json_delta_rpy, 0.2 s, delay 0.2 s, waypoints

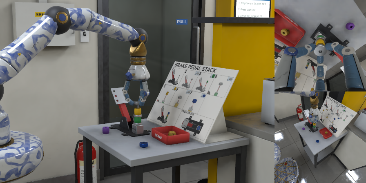R 609 191 971, 0 1 -100, -36 93 1, 27, tips 0 -22 146, 20 11 146, -18 10 146. Camera 171 -1291 1271, 28 95 -16, 96 -28 0

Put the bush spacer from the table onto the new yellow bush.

{"arm": {"position": {"x": 0.1, "y": 0.1, "z": -12.3}, "rotation": {"roll": -0.2, "pitch": 0.0, "yaw": 0.1}, "grip": 0.09, "thumb": {"thumb_x": 0.0, "thumb_y": 16.9, "thumb_z": -8.1}, "index": {"index_x": -21.4, "index_y": -13.4, "index_z": -12.1}, "middle": {"middle_x": 20.0, "middle_y": -12.0, "middle_z": -11.0}}}
